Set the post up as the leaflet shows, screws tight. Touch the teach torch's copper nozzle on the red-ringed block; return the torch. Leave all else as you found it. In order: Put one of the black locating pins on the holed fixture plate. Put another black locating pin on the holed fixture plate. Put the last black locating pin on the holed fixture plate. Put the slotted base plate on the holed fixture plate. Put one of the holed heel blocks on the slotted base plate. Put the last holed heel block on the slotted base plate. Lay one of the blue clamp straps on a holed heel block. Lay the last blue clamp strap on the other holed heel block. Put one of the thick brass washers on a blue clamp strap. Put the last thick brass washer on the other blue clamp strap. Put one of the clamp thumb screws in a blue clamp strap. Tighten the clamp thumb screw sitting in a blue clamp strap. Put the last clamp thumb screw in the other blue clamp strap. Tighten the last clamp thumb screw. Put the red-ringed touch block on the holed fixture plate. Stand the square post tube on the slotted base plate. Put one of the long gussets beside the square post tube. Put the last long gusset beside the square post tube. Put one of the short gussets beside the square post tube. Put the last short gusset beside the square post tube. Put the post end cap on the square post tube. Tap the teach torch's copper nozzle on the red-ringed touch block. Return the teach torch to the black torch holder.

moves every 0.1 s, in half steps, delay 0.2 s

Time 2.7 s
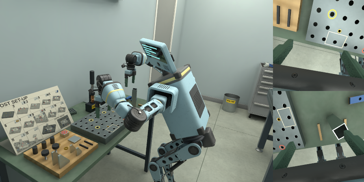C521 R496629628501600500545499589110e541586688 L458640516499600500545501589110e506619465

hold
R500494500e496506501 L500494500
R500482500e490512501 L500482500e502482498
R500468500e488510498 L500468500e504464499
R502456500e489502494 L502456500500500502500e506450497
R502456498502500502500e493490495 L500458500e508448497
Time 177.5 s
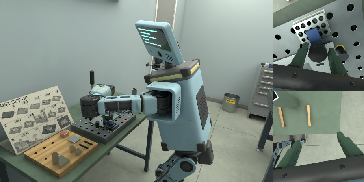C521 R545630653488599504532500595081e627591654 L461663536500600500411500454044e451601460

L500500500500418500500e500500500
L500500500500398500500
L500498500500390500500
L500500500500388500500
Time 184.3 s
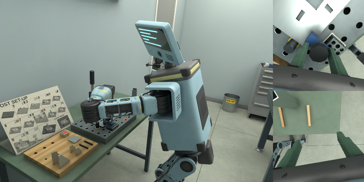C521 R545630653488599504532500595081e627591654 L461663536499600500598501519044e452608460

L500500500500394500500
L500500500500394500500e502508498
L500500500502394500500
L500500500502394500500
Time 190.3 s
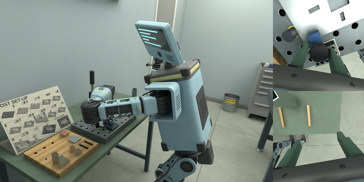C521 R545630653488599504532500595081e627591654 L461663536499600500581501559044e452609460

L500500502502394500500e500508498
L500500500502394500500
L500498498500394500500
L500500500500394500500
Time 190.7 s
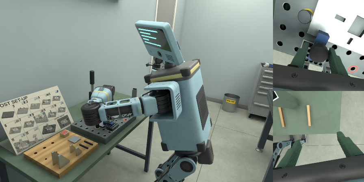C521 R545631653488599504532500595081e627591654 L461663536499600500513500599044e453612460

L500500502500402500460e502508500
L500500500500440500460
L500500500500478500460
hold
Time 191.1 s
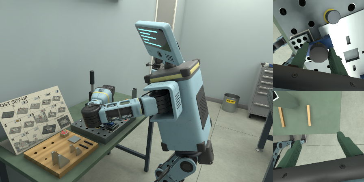C521 R545630653488599504532500595081e627591654 L461663536499600500441500581035e453614460

L500500500500508500500
L500500500500546500500
L500500500500586500500
L500500498500604500500
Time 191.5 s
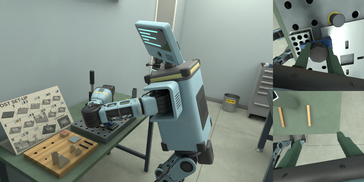C521 R545630653488599504532500595081e627591654 L461663536499600500452500588034e453613460

L500500498500606500500e496484499
L500500498500606500500
L500500498500606500500
L500500498500606500500
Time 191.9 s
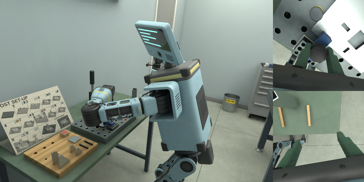C521 R545631653488599504532500595081e627591654 L461663536499600500529500596034e452611460

L500500498500606500500e498484500
L500500498500606500500
L500500498500606500500
L499500496500606500500
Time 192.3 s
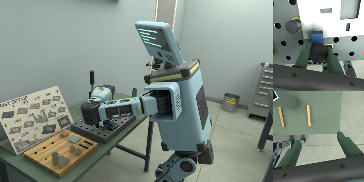C521 R545630653488599504532500595081e627591654 L461663536499600500589500545034e452608460

L499500496500606500500e498486500
L499500496500606502500
L499500496500606502500
L499500496500608502500
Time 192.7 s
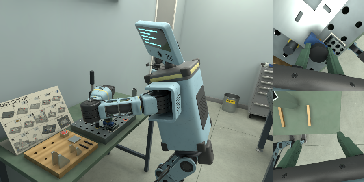C521 R545630653488599504532500595081e627591654 L461663536500600500597500476034e452606460

L498500498500606502500e498486500
L498500498500606502500
L498502498500606502500
L496502497500606502500
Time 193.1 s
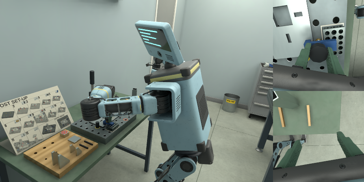C521 R545630653488599504532500595081e627591654 L461663536500600500550500413034e451604461

L496502497500606500500e498488500
L496502497500606500500
L498502498500606500500
L498502498500606500500
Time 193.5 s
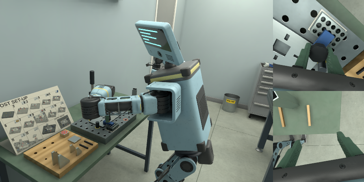C521 R545631653488599504532500595081e627591654 L461663536500600500471500404034e451602461

L498502498500598500500
L498502498500560500500e500490500
L498500500500522500500
hold
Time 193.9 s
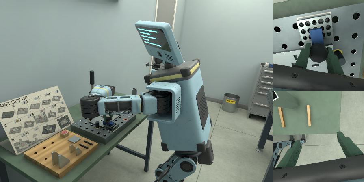C521 R545630653488599504532500595081e627591654 L461663536500600500414500448034e451601461

hold
L498500500500500500511
hold
hold
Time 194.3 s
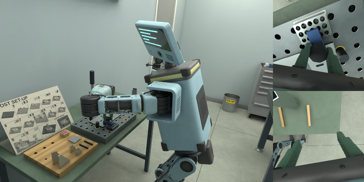C521 R545630653488599504532500595081e627591654 L461663536500600500412499452036e451600461

hold
L500500500500492500500
L500500500500460500500
L500500500500426500500
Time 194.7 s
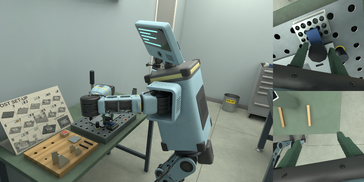C521 R545630653488599504532500595081e627591654 L461663536500600500413499451045e451601461

L500500500500406500500
L500500500500400500500
L500500500500398500500e500504500
L500500500500396500500
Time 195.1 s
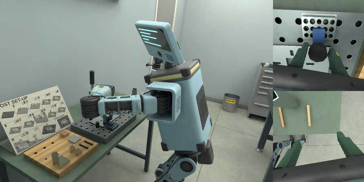C521 R545630653488599504532500595081e627591654 L461663536500600500461500408045e451603460

L500500500500396502500
L502502500500396500500
L502500500500396500500e500504500
L500500500500394500500
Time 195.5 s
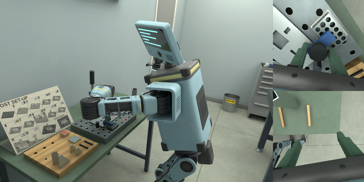C521 R545630653488599504532500595081e627591654 L461664536499600500538500408045e451605460

L500500502500394500500
L500500500500396500500
L500500500500396500500e502506498
L500500500500396500500
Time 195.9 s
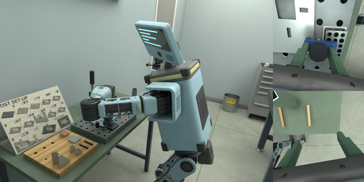C521 R545630653488599504532500595081e627591654 L461664536499600500589501454045e452607460

L500500500500396500500
L500502500500396500500e500510498
L500500500502396500500
L500500500500396500500
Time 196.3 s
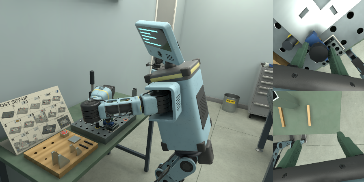C521 R545630653488599504532500595081e627591654 L461664536499600500591501541045e452608460

L500500500500396500500e502508500
L500500500500402500460
L500500500500440500460
L500500500500480500462
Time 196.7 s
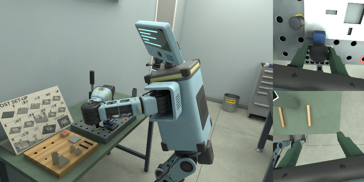C521 R545630653488599504532500595081e627591654 L461663536499600500545501590044e452610460

hold
L498500500500508500500
L498500500500546500500
L498500500500588500500
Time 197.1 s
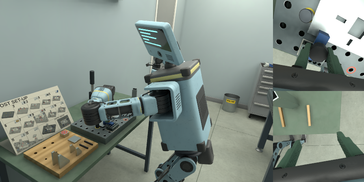C521 R545630653488599504532500595081e627591654 L461663536499600500529501596035e453611460

L498500500500606500500e496484497
L498500500500610500500
L498500500500608500500
L498500500500610500500
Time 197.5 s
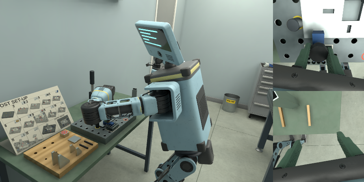C521 R545630653488599504532500595081e627591654 L461663536499600500581501559035e452608460

L498500500500610500500e498486500
L498500500500610500500
L498500500500610500500
L498500498500610500500
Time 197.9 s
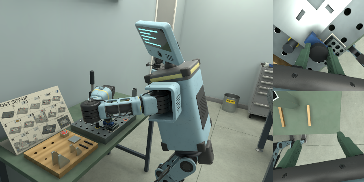C521 R545630653488599504532500595081e627591654 L461664536499600500598501481035e452606460

L498500498500610500500e498486502
L498500500500610502500
L498500500500610502500
L498500498500610500500
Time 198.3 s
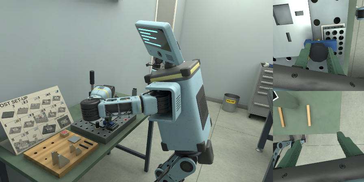C521 R545630653488599504532500595081e627591654 L461664536499600500543501409035e451604460

L498500498500608500500e499488504
L498500498500606500500
L498500498500594502500
L498500498500580502500
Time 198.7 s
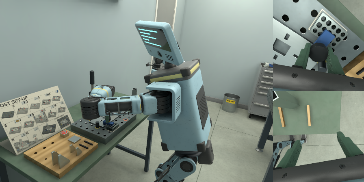C521 R545630653488599504532500595081e627591654 L461664536500600500472500404035e451602460

L498500498500566502500
L498500498500554502500
L498500498500538502500e500490502
L500500500500492500500
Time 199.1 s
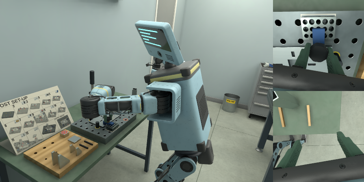C521 R545630653488599504532500595081e627591654 L461664536500600500426500433035e451602461

hold
hold
hold
hold
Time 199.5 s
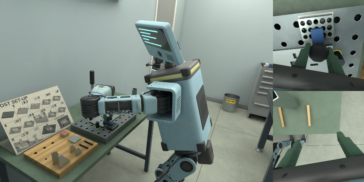C521 R545630653488599504532500595081e627591654 L461664536499600500426500433035e451601461

L498500500500500500512
hold
L500500500
hold
L502496500
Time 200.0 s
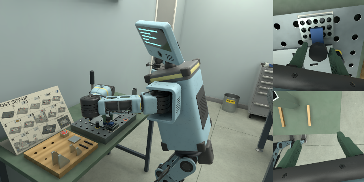C521 R545630653488599504532500595081e627591654 L461664536499600500426500433047e451601461

L500474500
L498450498500494500500
L491436495500476500500
L477436491500460500503
L452460479498448500500
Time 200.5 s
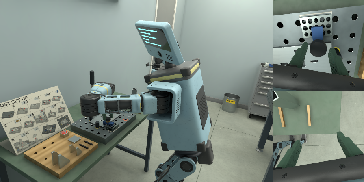C521 R545630653488599504532500595081e627591654 L460654536499600501432500427047e451597460

L429488470498440500500
L418506466500438498500
L414512464500438500500
L412512461500438500500
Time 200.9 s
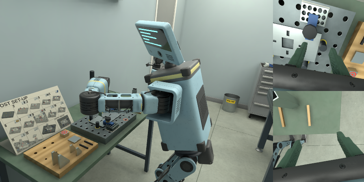C521 R545630653488599504532500595081e627591654 L449649531499600500463500407050e451595453

L411512461500438500503
L411512461500438502500e502498486
L412512463500440502500
L412510463500440500500
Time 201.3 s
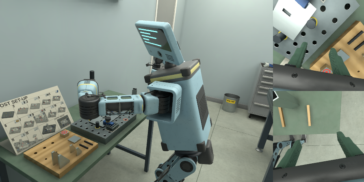C521 R545630653488599504532500595081e627591654 L430652522500600500510500401053e452596449

L412512463500438500503
L412514463500438502500
L418520466500440502500
L433532472500440502500
